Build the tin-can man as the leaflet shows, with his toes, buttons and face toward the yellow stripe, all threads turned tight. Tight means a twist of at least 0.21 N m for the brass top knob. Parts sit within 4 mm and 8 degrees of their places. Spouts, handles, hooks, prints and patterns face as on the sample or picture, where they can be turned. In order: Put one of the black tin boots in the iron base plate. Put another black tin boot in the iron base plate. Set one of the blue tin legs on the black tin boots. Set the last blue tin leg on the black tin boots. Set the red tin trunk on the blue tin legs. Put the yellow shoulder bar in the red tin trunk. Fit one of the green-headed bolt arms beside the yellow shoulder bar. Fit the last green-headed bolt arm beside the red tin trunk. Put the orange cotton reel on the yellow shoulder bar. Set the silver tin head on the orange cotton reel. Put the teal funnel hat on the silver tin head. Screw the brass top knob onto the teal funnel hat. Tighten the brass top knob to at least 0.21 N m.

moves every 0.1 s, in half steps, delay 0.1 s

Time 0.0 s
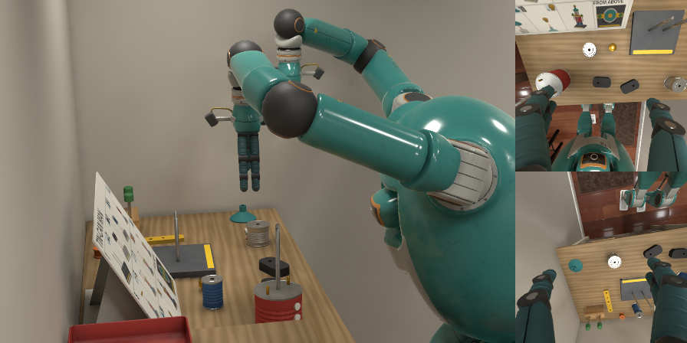C516 R520613762500600500505500400126t500425646i512574647m488574647e574581805 L496620667501600499494501600126t500575645i512426647m488426647e515572596

hold
R500494500 L500494500
R503480501501500502500e497492502 L501478502e498496501
R503462501e498476501 L503460501499500503500e499486503
R500448500499500503500e500462500 L503448501e505472504
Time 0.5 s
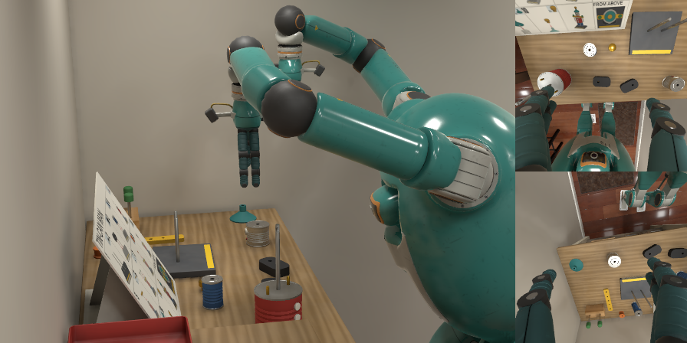C516 R521608762499600500505500400126t500425646i512574647m488574647e573579805 L496614667499600499495501600126t500575645i512426647m488426647e515570596

R503446501e501458497 L502446499e509468506
R503452501501500502500e506454498 L500450500501500502500e511464505
R503460501e511452498 L502460499e514464503
R502460499501500502500e512448497 L503462501e517462503
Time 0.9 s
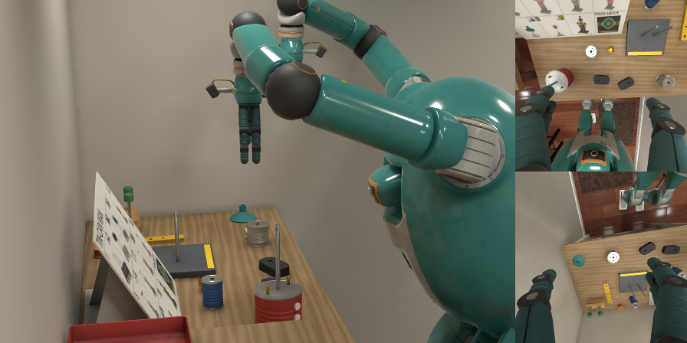C516 R521599762498600500505500400126t500425646i512574647m488574647e574572805 L497605667498600499494501600126t500575645i512426647m488426647e516564597

R502462499e515446497 L503462501498500501500e519462506
R500464500e518442495 L500464500e522462507
R500464500e522436493 L500464500e523462506
R500464500e525428487 L499466498e527464508
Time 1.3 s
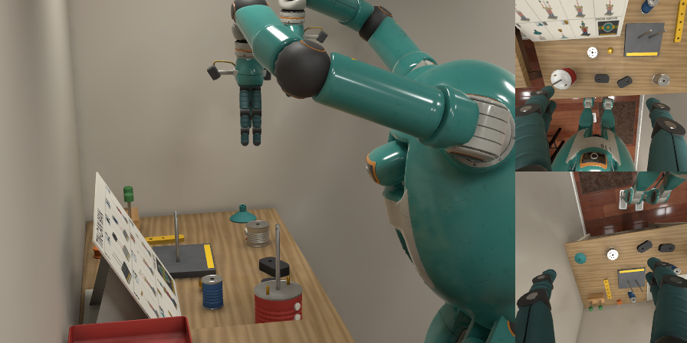C516 R521590762498600500505500400126t500425646i512574647m488574647e577560804 L497596667498600499494501600126t500575645i512426647m488426647e520556598

R497474499501500497500e531416481 L497478499501500497500e531470510
R494490502e529416475 L493498500501500494500e525486512
R492510503499502496500e514450481 L493514500e509506506
R495512503
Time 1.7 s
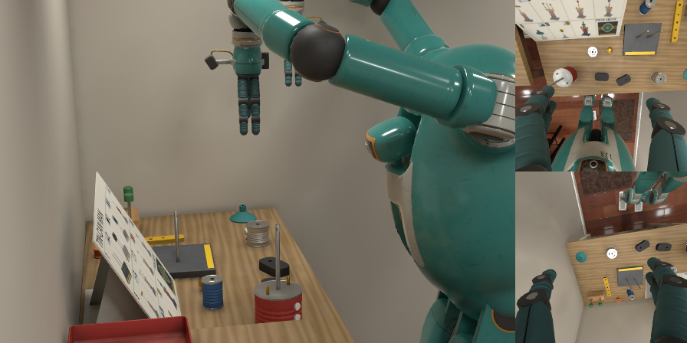C516 R521586761499600500505500400126t500425646i512574647m488574647e584540799 L497593667501600499495501600126t500575645i512426647m488426647e527550601

hold
hold
hold
R503496493500494500500
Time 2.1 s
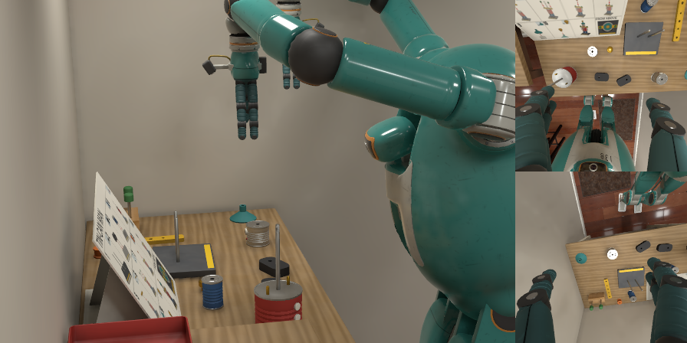C516 R520586762500600500505500400126t500425646i512574647m488574647e583541799 L496593667501600499495501600126t500575645i512426647m488426647e526551601

R501494487500486500500
R503492476502474499500
R505488465501462502500
R506482452500450500500
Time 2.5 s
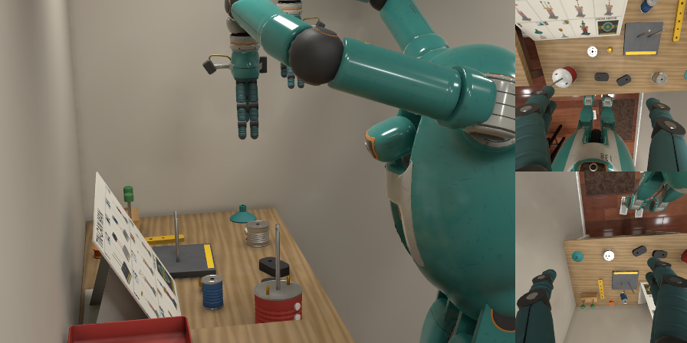C516 R521585757500600500523500403126t500425646i512574647m488574647e582538797 L496593667501600499495501600126t500575645i512426647m488426647e526550601

R506478445500442500500
R507480439500436500500
R507480439500434500500
R507478439500436500500
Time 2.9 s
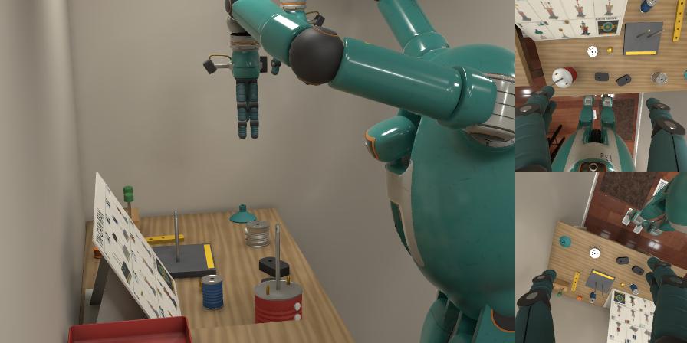C516 R522580744500600500564500423126t500425646i512574647m488574647e579531791 L496593667501600499495501600126t500575645i512426647m488426647e526550601

R506478442500438500500e482478474
R508482451500446500500
R505486461499458498500
R502490472499472498500
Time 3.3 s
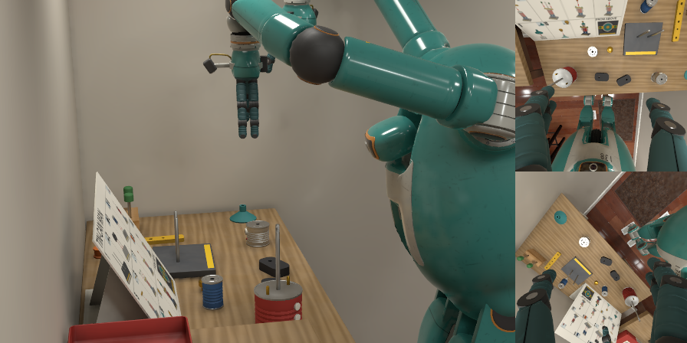C516 R523577734499600501588501452126t500425646i512574647m488574647e577528786 L496593667500600499495501600126t500575645i512426647m488426647e526550601

R503494483500482500500
R502496492498490501500
hold
hold
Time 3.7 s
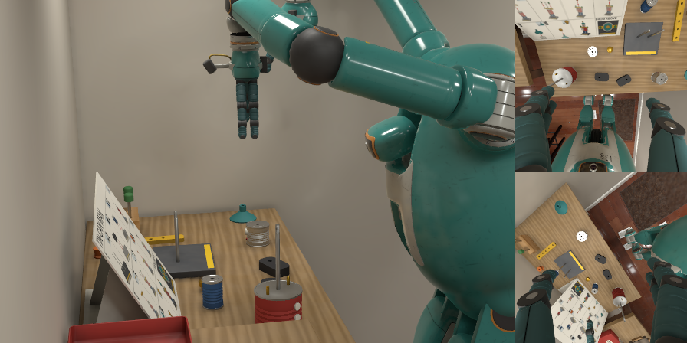C516 R524576731500600500593500463126t500425646i512574647m488574647e575526784 L496593667500600499495501600126t500575645i512426647m488426647e526550601

hold
B502499496
B509494483
B518488466
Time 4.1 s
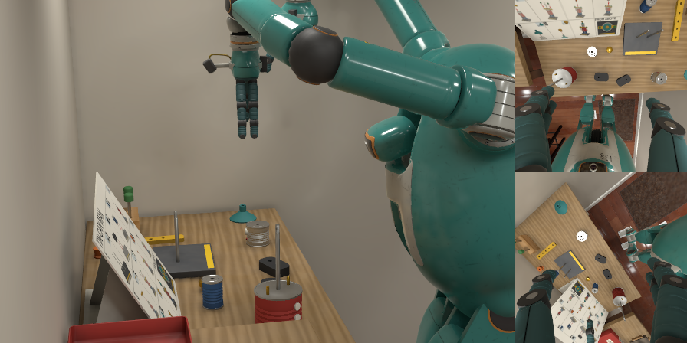C516 R524575732499600500592501461126t500425646i512574647m488574647e576526785 L495593669500600500496500600126t500575645i512426647m488426647e524550603

B527483450
R493504507 B533479440
B535476435
B533477437
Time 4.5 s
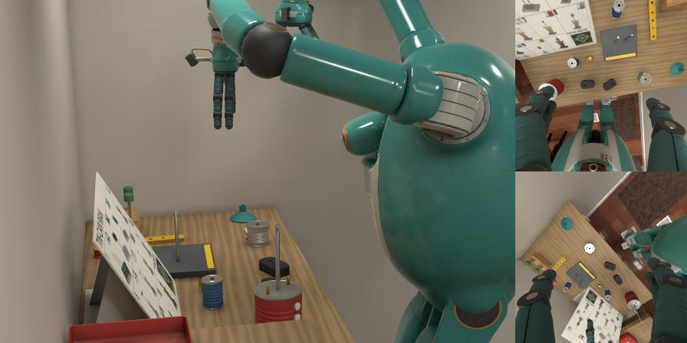C516 R521576754500600500584500446126t500425646i512574647m488574647e583526797 L482593697501600499513501599126t500575645i512426647m488426647e500550627

B529480443
B523485456
B515490472
B505496489
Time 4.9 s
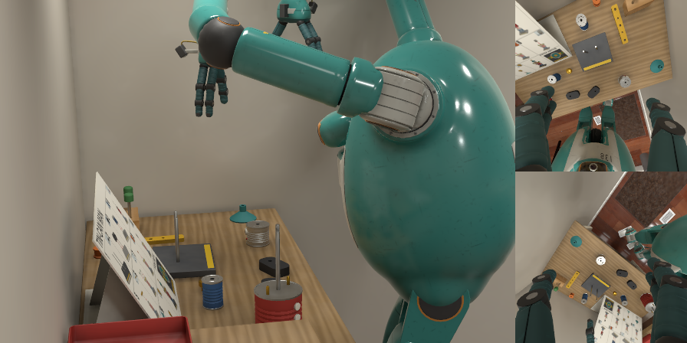C516 R523576773500600499576500435126t500425646i512574647m488574647e590526806 L477593721500600499527501596126t500575645i512426647m488426647e484550649

hold
hold
hold
hold
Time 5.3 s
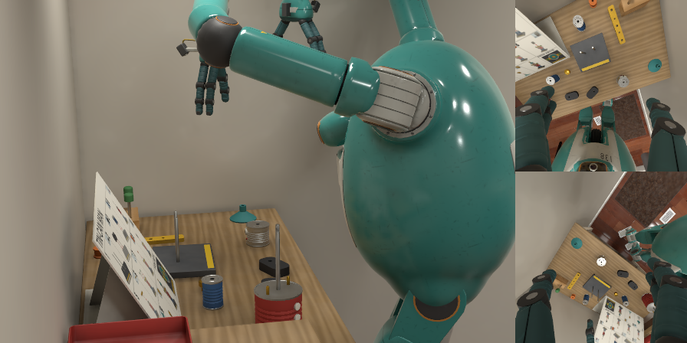C516 R525575772499600500576500435126t500425646i512574647m488574647e590526805 L478593720500600499527501596126t500575645i512426647m488426647e485550648

hold
hold
hold
hold
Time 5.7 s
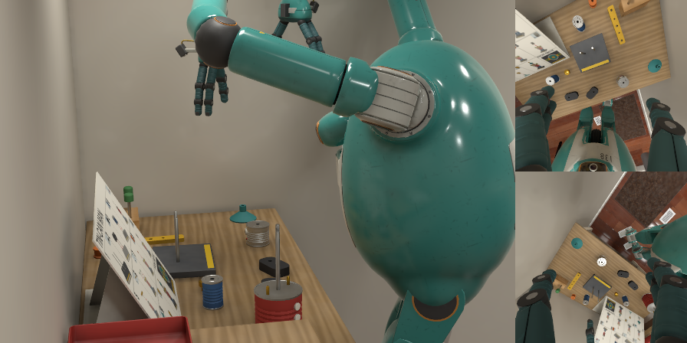C516 R524575772499600500576500435126t500425646i512574647m488574647e590526806 L477593721500600499527501596126t500575645i512426647m488426647e484550649

hold
L503512498500496500500t500495500i500505500m500505500
L510524493500492500500t500488500i500512500m500512500
L518544488501486502500t500488500i500512500m500512500
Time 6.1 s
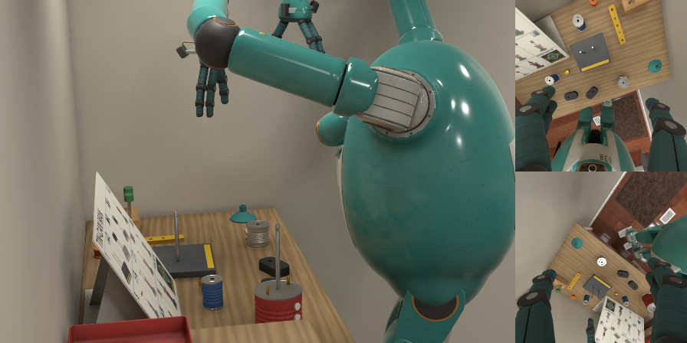C516 R524576772499600500576500435126t500425646i512574647m488574647e590526806 L478595721500600499525501597126t500572646i512429647m488429647e484551648

L526564485501480504500t500490500i500511500m500511500
L534584479501474504500t500493500i500510500m500510500
L539598476499468503500t500494500i500504500m500504500
L542606473499466503500t500495500i500504500m500504500
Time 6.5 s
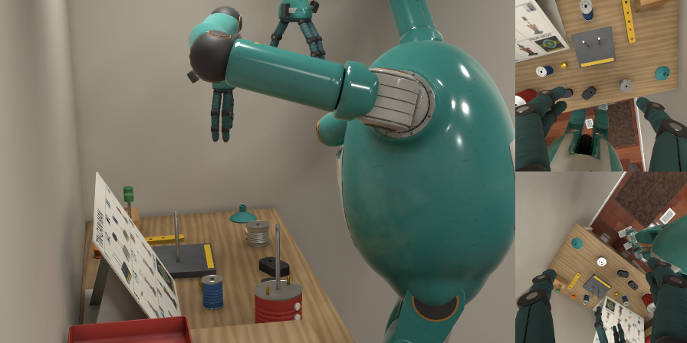C516 R524576772499600500576500435126t500425646i512574647m488574647e590526806 L484610717497600499509501600099t500560646i512443647m488443647e482556643

L544610472501466504500t500502500i500502500m500502500
L546610471501464504500t500494501i500510500m500510500
L545608474501464504500t500498500i500501500m500501500
L545608474499466503500t500491500i500506500m500506500
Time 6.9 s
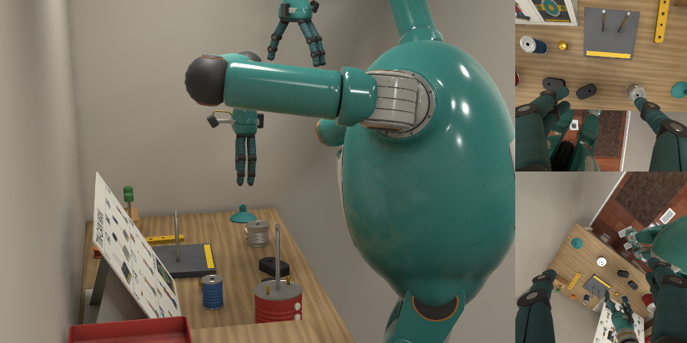C516 R524576772499600500576500435126t500425646i512574647m488574647e590526806 L495636710493600498480500598088t500555647i512450647m488450647e479569639

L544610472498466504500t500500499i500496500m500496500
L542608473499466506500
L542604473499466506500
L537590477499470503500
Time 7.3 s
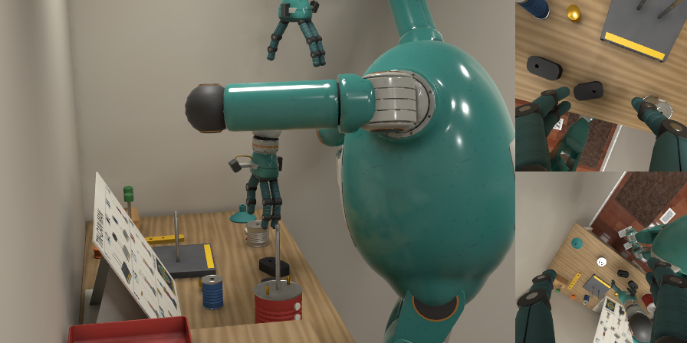C516 R524576772499600500576500435126t500425646i512574647m488574647e590526806 L504660704491599495456500590090t500554646i512446647m488446647e479584641

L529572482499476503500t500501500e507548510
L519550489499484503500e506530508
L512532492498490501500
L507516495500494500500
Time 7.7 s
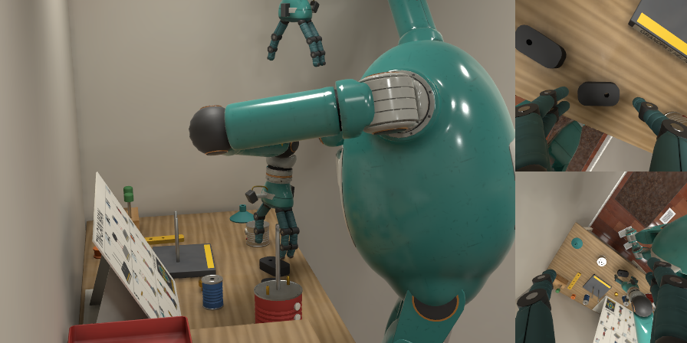C516 R524575772499600500576500435126t500425646i512574647m488574647e590526806 L509672701490599493444500583092t500555646i512446647m488446647e481592642

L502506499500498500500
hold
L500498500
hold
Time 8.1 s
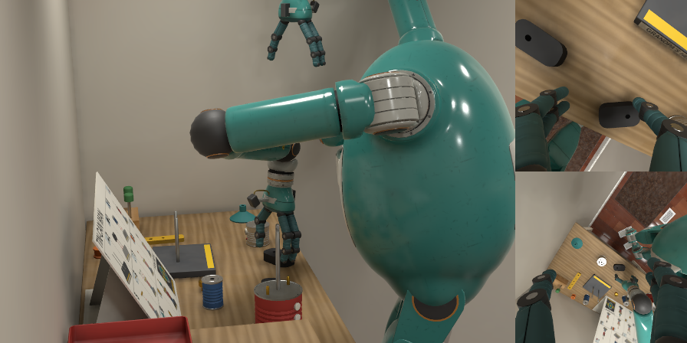C516 R524576772499600500576500435126t500425646i512574647m488574647e590526806 L510673701490599493443500582092t500555646i512446647m488446647e481592642

hold
hold
L502496513500496500500
L506494527500492500500
L513490547500490500500
